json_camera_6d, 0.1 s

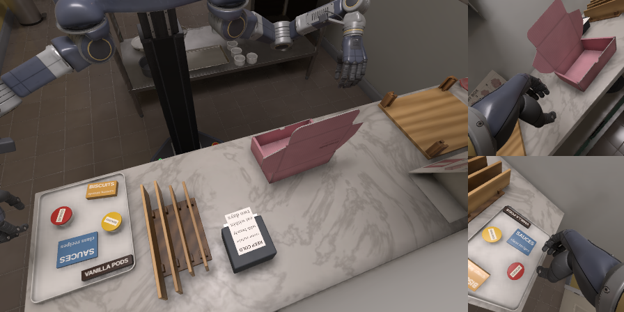R -500 142 574, -9 38 92, 32 89 -33, 35, tips 15 22 124, 22 72 125, 4 72 125, -12 72 122, -27 75 109. L 369 -264 858, -3 69 73, 1 -73 69, 42, tips 15 -18 124, 21 -75 126, 4 -76 125, -13 -76 122, -27 -78 109. Base. Camera 1567, 3 -55 -83
{"right": {"position": [-0.500, 0.142, 0.574], "rotation": [0.944, -0.261, 0.202, 0.317, 0.889, -0.330], "gripper": 0.035, "thumb": [0.015, 0.022, 0.124], "index": [0.022, 0.072, 0.125], "middle": [0.004, 0.072, 0.125], "ring": [-0.012, 0.072, 0.122], "little": [-0.027, 0.075, 0.109]}, "left": {"position": [0.369, -0.264, 0.858], "rotation": [-1.000, -0.026, -0.013, 0.010, -0.726, 0.687], "gripper": 0.042, "thumb": [0.015, -0.018, 0.124], "index": [0.021, -0.075, 0.126], "middle": [0.004, -0.076, 0.125], "ring": [-0.013, -0.076, 0.122], "little": [-0.027, -0.078, 0.109]}, "base": [0.000, 0.000, 0.000]}

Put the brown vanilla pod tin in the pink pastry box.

{"right": {"position": [-0.463, 0.167, 0.582], "rotation": [0.944, -0.263, 0.199, 0.322, 0.869, -0.376], "gripper": 0.039, "thumb": [0.015, 0.020, 0.124], "index": [0.021, 0.074, 0.125], "middle": [0.004, 0.073, 0.126], "ring": [-0.012, 0.074, 0.122], "little": [-0.027, 0.077, 0.109]}, "left": {"position": [0.369, -0.264, 0.858], "rotation": [-1.000, -0.026, -0.013, 0.010, -0.726, 0.687], "gripper": 0.042, "thumb": [0.015, -0.019, 0.124], "index": [0.021, -0.075, 0.125], "middle": [0.004, -0.075, 0.126], "ring": [-0.013, -0.076, 0.122], "little": [-0.027, -0.078, 0.109]}, "base": [0.000, 0.000, 0.000]}
